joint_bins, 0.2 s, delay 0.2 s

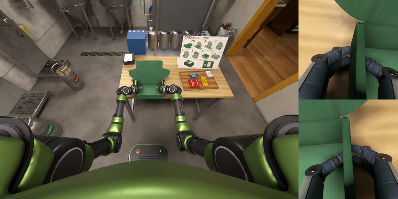R joints -4 8 91 44 -62 69, 666 -118 23, 68 1 -73, 1 -100 -1, 6, tips 0 -9 144, 12 14 148, -12 14 146. L joints -4 8 90 45 -58 67, 672 119 22, 72 0 -69, 1 -100 0, 7, tips 0 23 144, 12 -2 146, -12 -2 145. Torso joints 593. Base. Camera 96 -1 782, 50 0 -87, -1 -100 0

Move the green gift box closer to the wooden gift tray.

128 128 129 128 128 128 0 128 128 128 128 129 128 128 128 128 129 131 130 124 118 139 12 128 128 128 128 128 128 128 127 128 128 128 128 128
